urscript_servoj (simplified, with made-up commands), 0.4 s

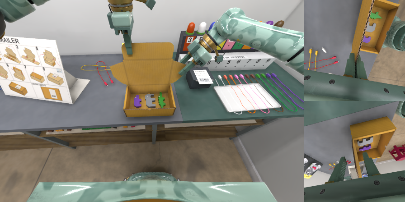R joints 102 40 -89 80 147 -85 -34, 578 -133 167, -6 60 -80, -100 -7 3, 41. L joints 121 16 -95 70 150 -120 7, 569 85 260, -2 -1 -100, -100 -4 2, 2. Torso joints 247. Base. Head 0 54. Camera 178 0 471, 58 0 -81, 0 -100 0
right: servoj([1.7865, 0.6983, -1.5601, 1.3949, 2.5606, -1.4755, -0.5977])
right: rq_move(159)
left: servoj([2.1187, 0.2819, -1.6615, 1.2220, 2.6161, -2.0965, 0.1275])
left: rq_move(250)
set_torso([0.247])
set_base([0.000, 0.000, 0.0000])
set_head([-0.0011, 0.9496])

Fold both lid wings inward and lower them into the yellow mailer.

right: servoj([1.7861, 0.6951, -1.5592, 1.3903, 2.5613, -1.4770, -0.5976])
right: rq_move(252)
left: servoj([2.1193, 0.2820, -1.6613, 1.2213, 2.6185, -2.0979, 0.1276])
left: rq_move(255)
set_base([0.000, 0.000, -0.0001])
